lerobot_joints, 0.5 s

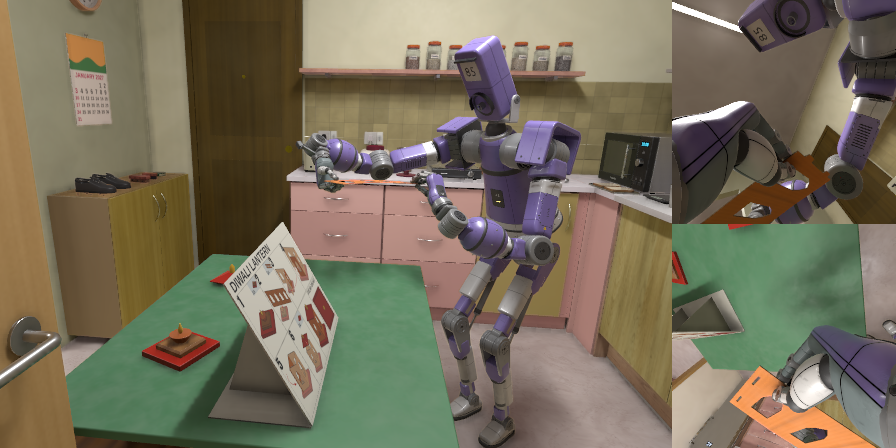R joints 94 31 -26 51 93 -98 102, 643 -175 1072, 5 100 1, 11 1 -99, 0, tips 15 38 124, 21 49 125, 4 49 125, -13 47 122. L joints 42 12 -20 106 134 -65 -90, 383 -58 1064, -2 -100 -6, 19 5 -98, 0, tips 15 -39 125, 21 -51 126, 4 -52 124, -13 -49 123. Torso joints 413. Base. Camera 1402 1024 1303, -52 -82 -25, -85 53 2
{"right_j1.pos": 94.1, "right_j2.pos": 31.0, "right_j3.pos": -26.1, "right_j4.pos": 51.2, "right_j5.pos": 93.4, "right_j6.pos": -97.8, "right_j7.pos": 102.3, "right_grip.pos": 0, "right_thumb_x.pos": 15.4, "right_thumb_y.pos": 38.4, "right_thumb_z.pos": 123.8, "right_index_x.pos": 21.5, "right_index_y.pos": 49.3, "right_index_z.pos": 125.2, "right_middle_x.pos": 4.1, "right_middle_y.pos": 49.4, "right_middle_z.pos": 124.8, "right_ring_x.pos": -12.7, "right_ring_y.pos": 47.1, "right_ring_z.pos": 121.6, "left_j1.pos": 41.6, "left_j2.pos": 12.1, "left_j3.pos": -20.2, "left_j4.pos": 105.8, "left_j5.pos": 134.1, "left_j6.pos": -64.8, "left_j7.pos": -89.8, "left_grip.pos": 0, "left_thumb_x.pos": 15.1, "left_thumb_y.pos": -38.6, "left_thumb_z.pos": 124.6, "left_index_x.pos": 21.4, "left_index_y.pos": -51.0, "left_index_z.pos": 125.8, "left_middle_x.pos": 4.2, "left_middle_y.pos": -52.4, "left_middle_z.pos": 124.0, "left_ring_x.pos": -12.7, "left_ring_y.pos": -49.3, "left_ring_z.pos": 122.6, "t1.pos": 413.0, "forward.pos": 0.0, "left.pos": 0.0, "turn_left.pos": 0.0}

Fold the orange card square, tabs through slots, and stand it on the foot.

{"right_j1.pos": 92.1, "right_j2.pos": 32.2, "right_j3.pos": -24.9, "right_j4.pos": 55.3, "right_j5.pos": 92.8, "right_j6.pos": -94.6, "right_j7.pos": 101.0, "right_grip.pos": 0, "right_thumb_x.pos": 17.5, "right_thumb_y.pos": 63.8, "right_thumb_z.pos": 112.6, "right_index_x.pos": 18.5, "right_index_y.pos": 29.4, "right_index_z.pos": 114.2, "right_middle_x.pos": 4.1, "right_middle_y.pos": 47.3, "right_middle_z.pos": 124.6, "right_ring_x.pos": -11.9, "right_ring_y.pos": 42.9, "right_ring_z.pos": 119.7, "left_j1.pos": 41.3, "left_j2.pos": 12.2, "left_j3.pos": -20.2, "left_j4.pos": 105.5, "left_j5.pos": 134.9, "left_j6.pos": -63.0, "left_j7.pos": -86.6, "left_grip.pos": 0, "left_thumb_x.pos": 18.1, "left_thumb_y.pos": -67.6, "left_thumb_z.pos": 111.6, "left_index_x.pos": 18.7, "left_index_y.pos": -32.0, "left_index_z.pos": 116.8, "left_middle_x.pos": 4.3, "left_middle_y.pos": -47.9, "left_middle_z.pos": 121.9, "left_ring_x.pos": -11.8, "left_ring_y.pos": -43.5, "left_ring_z.pos": 119.2, "t1.pos": 413.0, "forward.pos": 0.0, "left.pos": -0.1, "turn_left.pos": 0.0}
